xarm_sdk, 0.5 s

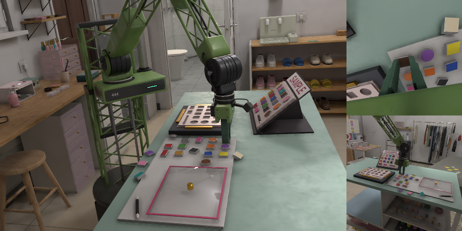R 948 89 11, 1 0 -100, 74 -67 1, 25. Base. Camera 1817 -479 495, -86 38 -34, 43 90 -10
arm.set_servo_cartesian([948.0, 89.5, 10.9, 179.7, -0.1, 47.7])
arm.set_gripper_position(201)
base.move(0.0, 0.0, 0.0)

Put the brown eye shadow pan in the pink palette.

arm.set_servo_cartesian([933.6, 95.2, 35.1, 179.7, -0.1, 48.0])
arm.set_gripper_position(0)
base.move(0.1, 0.0, 0.0)
